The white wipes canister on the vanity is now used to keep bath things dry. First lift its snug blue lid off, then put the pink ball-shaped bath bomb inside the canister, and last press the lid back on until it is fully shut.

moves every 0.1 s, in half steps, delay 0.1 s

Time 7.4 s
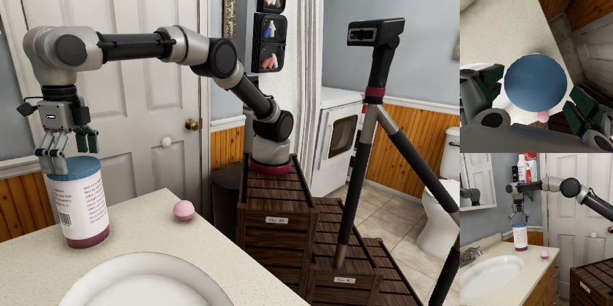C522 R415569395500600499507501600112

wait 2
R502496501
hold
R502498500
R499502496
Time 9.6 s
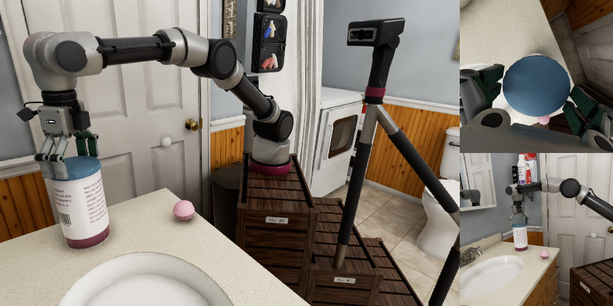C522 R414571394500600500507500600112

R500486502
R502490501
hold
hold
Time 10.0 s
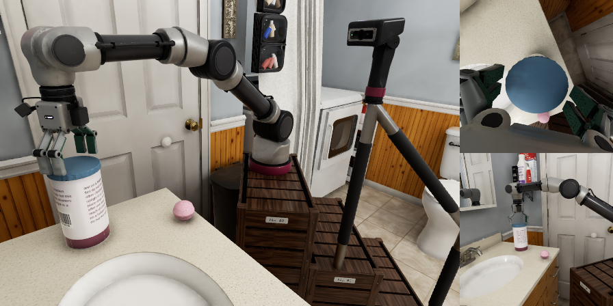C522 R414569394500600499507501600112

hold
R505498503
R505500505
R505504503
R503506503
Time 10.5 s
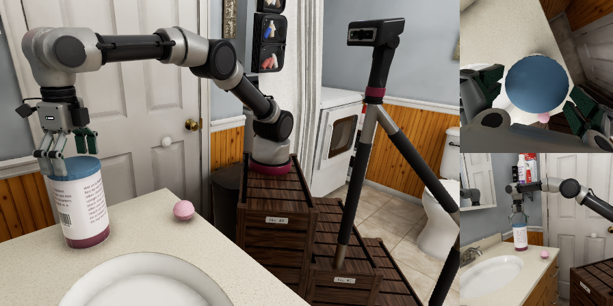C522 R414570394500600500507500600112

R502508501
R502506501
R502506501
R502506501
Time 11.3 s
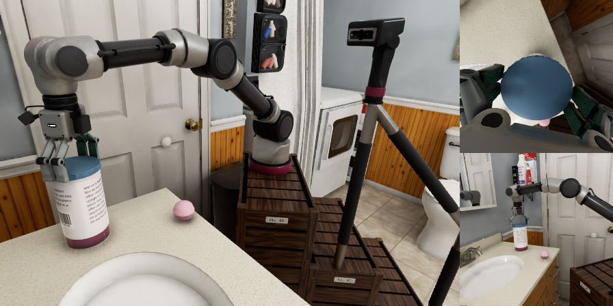C522 R415574394500600500507500600112

R502496501500500500460
R502496501500500500460
R502496501500502500460
hold
R502496501500500500460
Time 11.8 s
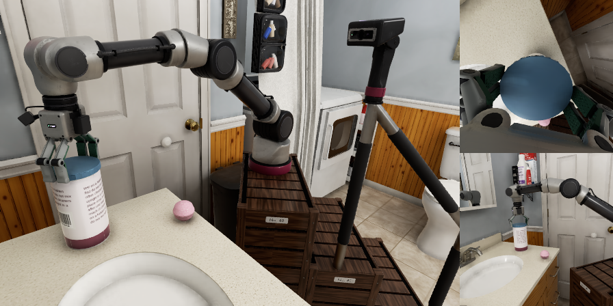C522 R415574394500600500507500600111

R502496501500498500490
R502498501500500500490
R502498501498500500490
hold
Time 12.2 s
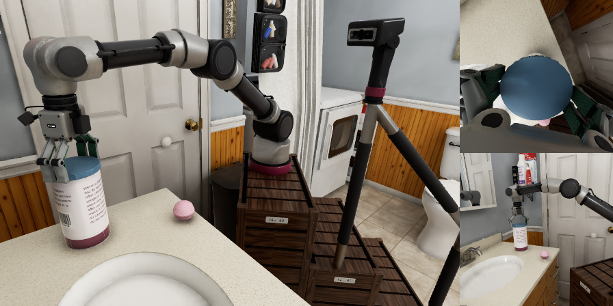C522 R415574394500600500507500600110

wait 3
R502494501
R502492501
R502492501496500501500
R503490503
hold
hold
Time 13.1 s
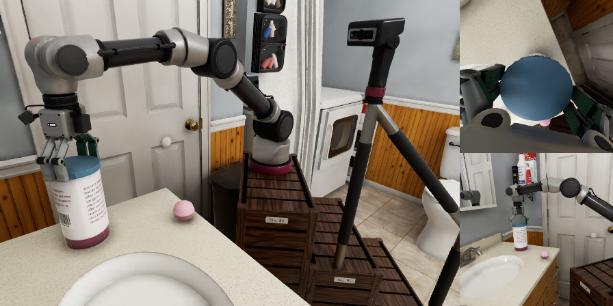C522 R415573394500600499507501600110

hold
R500488502
R502480501502500501500
R502468501
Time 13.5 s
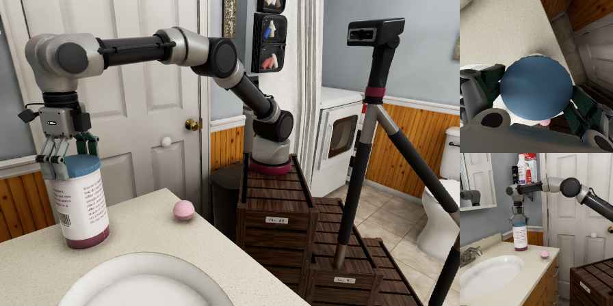C522 R414572394500600498507502600110

R507464504502500500500
R526466523
R549474542
R572480559
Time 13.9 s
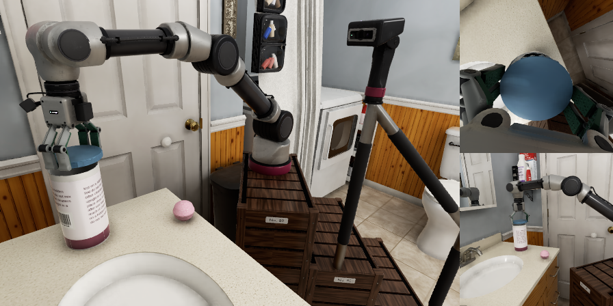C522 R418566397500600500507500600110

R582490567
R587498570
R587504570
R581526563
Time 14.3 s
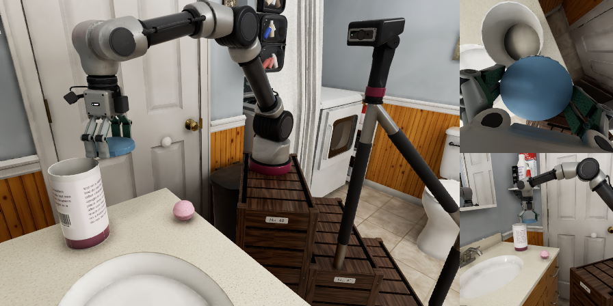C522 R432565408499600499507501600110

R569548555
R546576538
R528592522
R513604509
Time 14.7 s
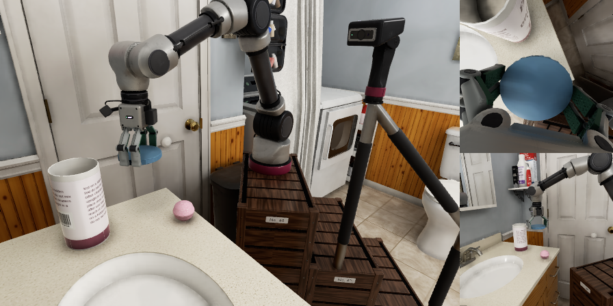C522 R446577420500600500507501600110

R507606502
R502606501
R502604501
R502600501
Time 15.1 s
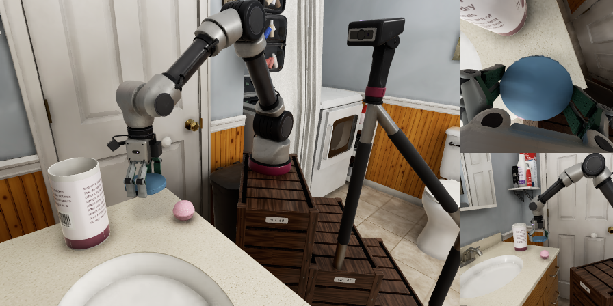C522 R447600420500600500507500600110

R502592501
R502574501
R502552501
R502530501
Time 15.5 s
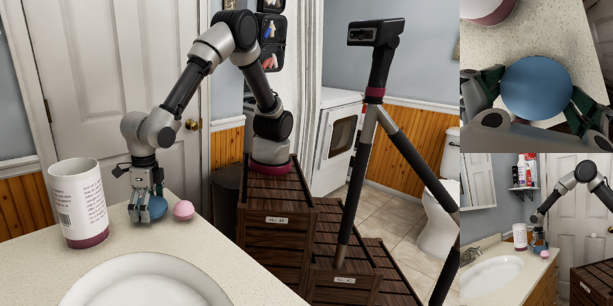C522 R447618420500600500507500600110

R502516501500500500510
R502506500
hold
hold
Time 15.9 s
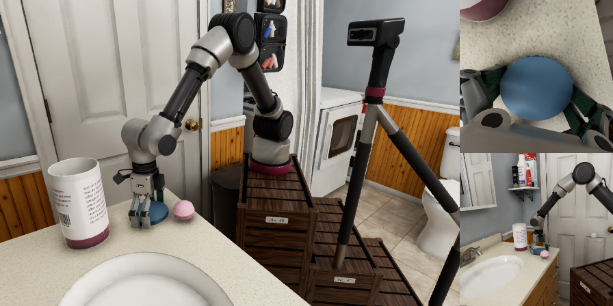C522 R447621420500600500507500600110

hold
hold
hold
R501484504
R501466504498500500490
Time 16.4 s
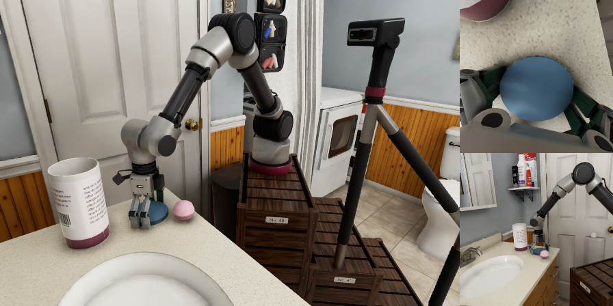C522 R447622420500600500507500600112

R502438501498500500460
R504414501500500500460
R516398500500500500460
R534400498500500500465
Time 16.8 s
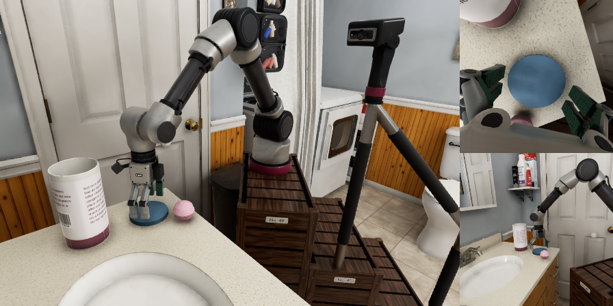C522 R447611420500600500507500600103

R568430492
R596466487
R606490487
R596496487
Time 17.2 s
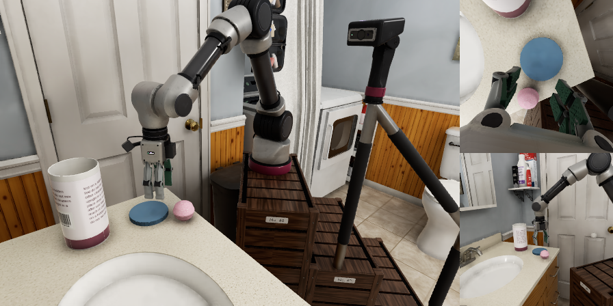C522 R459597419500600499507501600068

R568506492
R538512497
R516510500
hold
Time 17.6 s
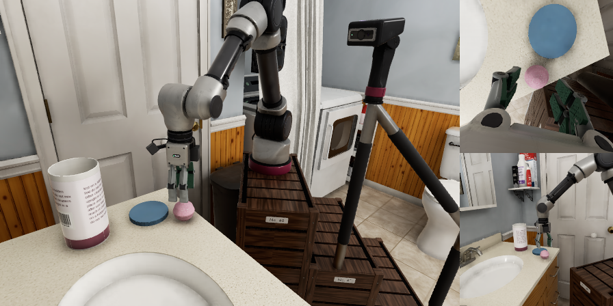C522 R473598417500600500507500600068

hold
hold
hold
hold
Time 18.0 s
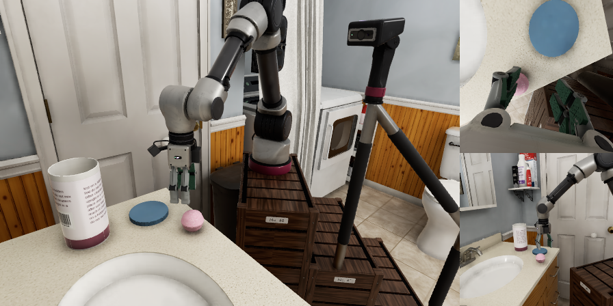C522 R474599417500600500507500600068

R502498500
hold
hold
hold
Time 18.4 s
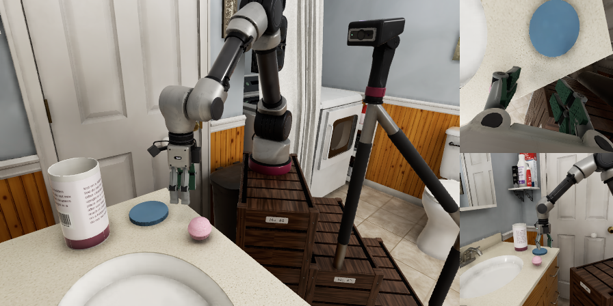C522 R474599416500600500507500600068

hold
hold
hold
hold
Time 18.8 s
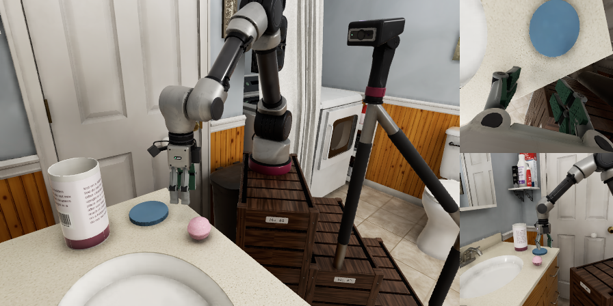C522 R474599416500600500507500600068

hold
R508498492
R516498480
R529496458
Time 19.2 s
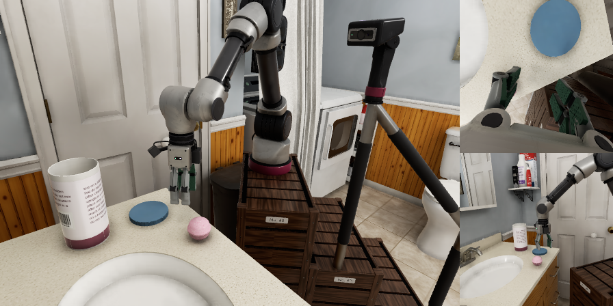C522 R474599415500600500507500600068

R541496441
R550496433
R548498435
R535496448
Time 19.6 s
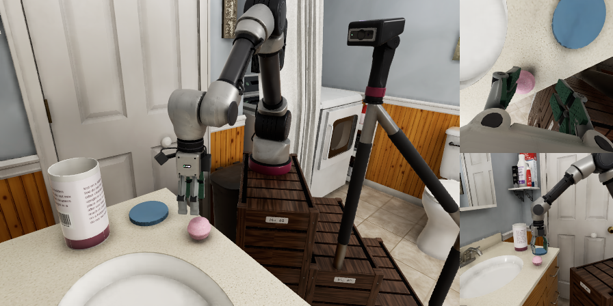C522 R482599403500600500507500600068

R523498468
R511496487
R505496497
hold
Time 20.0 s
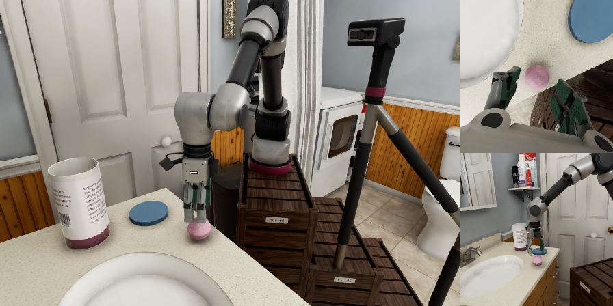C522 R486599397500600500507500600068

hold
R503504503
R503512505
R503520505
R503522505
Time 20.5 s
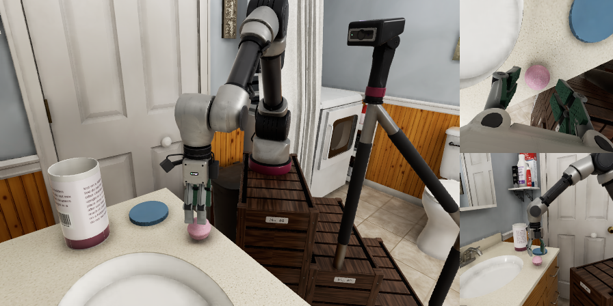C522 R486600397500600500507500600068

R503520503
R503518503
R502514501
R502510501
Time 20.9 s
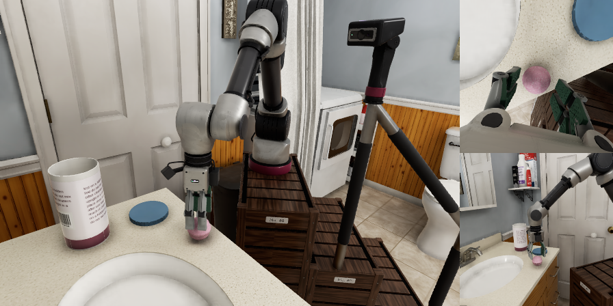C522 R487605398500600500507500600068

R502504501
hold
hold
R500496502500500500473
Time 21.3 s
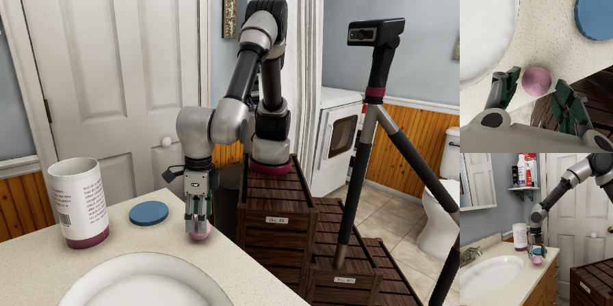C522 R487607398500600500507500600068

hold
hold
hold
hold
hold
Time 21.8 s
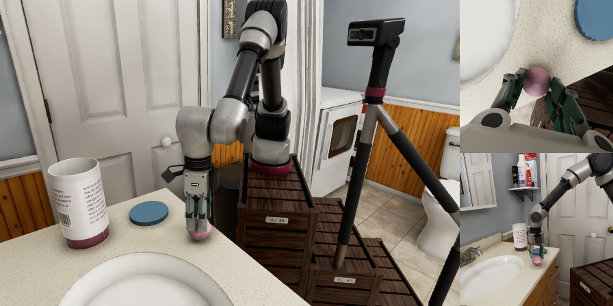C522 R486607398500600500507500600047

hold
R502498501500500500493
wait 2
R502488501
R500474502
R496450501
R488432501
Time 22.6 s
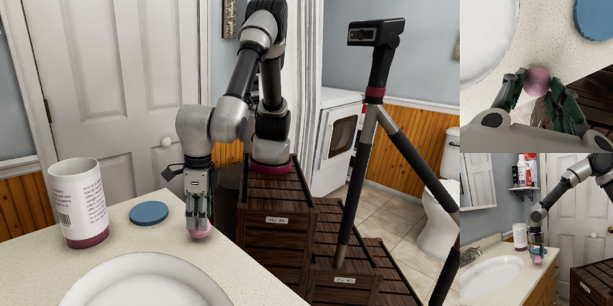C522 R486605398500600500507500600047

R471414501
R452408499
R438406498
R430412498500500502500
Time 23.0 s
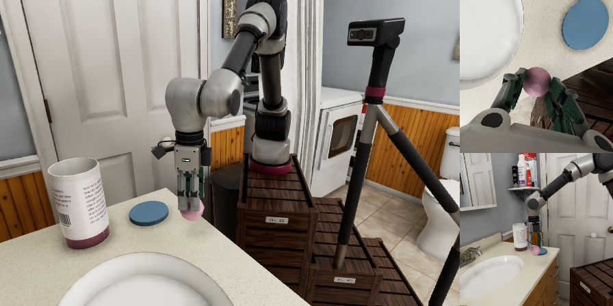C522 R481589397501600500507500600047

R426412499
R426414499
R426414499
R425418497
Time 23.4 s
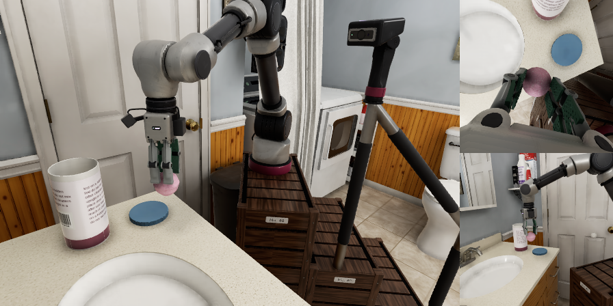C522 R467574397500600500507500600047

R419424497
R411436497499500502500
R401450497
R396466496499500502500
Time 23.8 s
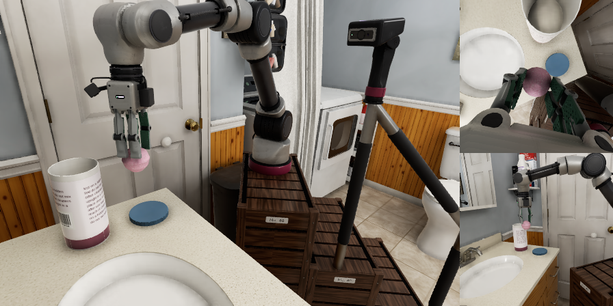C522 R448557396500600500507500600047

R392482495497500503500
R394492495497500505500
R404496496
R423500496499500504500
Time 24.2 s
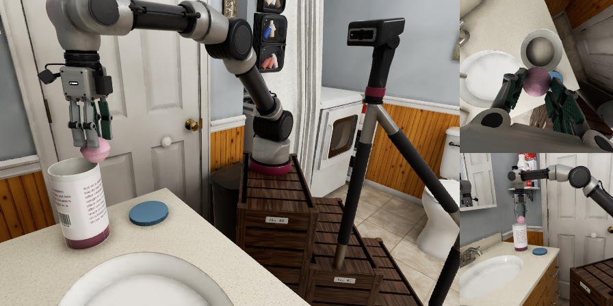C522 R426552394499600498507502600047

R452506499
R478510501
R494506501
R499502502498500500500
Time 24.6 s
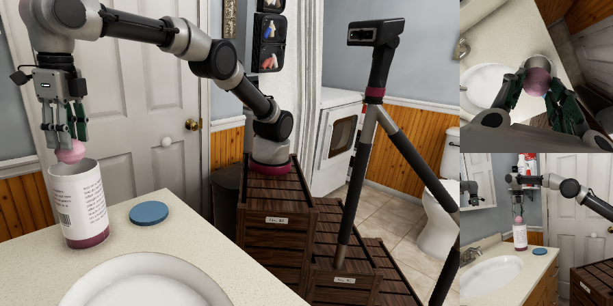C522 R415554394497600498507503600047

R502496501
hold
hold
hold
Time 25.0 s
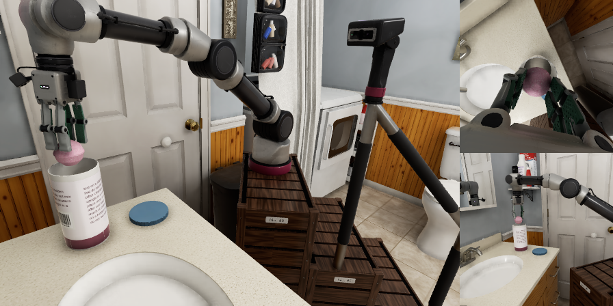C522 R414555394497600497507503600047

hold
R505496503
hold
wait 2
R502506501502500500500
